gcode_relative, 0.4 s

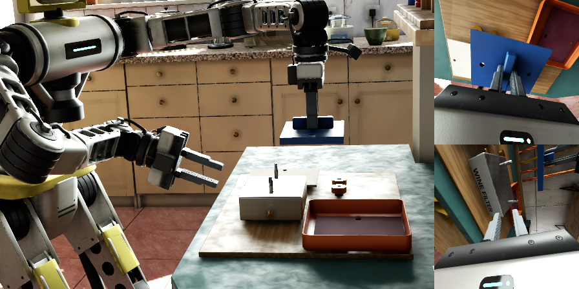R 420 -25 98, 89 29 -36, 34 11 93, 26. L 573 113 181, 0 0 -100, 31 -95 0, 16. Base. Camera 1087 -1208 469, -47 85 -22, 88 47 -6

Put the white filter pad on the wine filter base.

T1 G91 G1 X-28.3 Y83.7 Z-20.0 A1.7 B-4.1 C-0.2 S21.9
T2 G91 G1 X0.0 Y0.0 Z0.0 A0.0 B0.0 C0.0 S0.0
